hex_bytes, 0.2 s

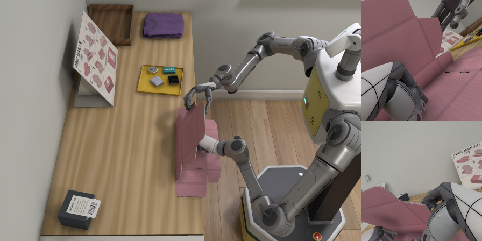R 117 1392 1258, -18 45 -88, -96 -28 5, 64, tips 12 11 134, 25 91 135, 6 91 135, -11 91 131. L 102 1500 1117, -50 84 22, 77 55 -32, 0, tips 22 -48 87, 18 -54 135, 7 -47 81, -11 -44 71. Base. Camera 2292, 2 76 65, 100 -3 0

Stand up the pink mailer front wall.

7C99DA82779A81983162D800800800800800800800800800800800800800800800800800800FFF80080080080080C7F4800800800800800800800800800
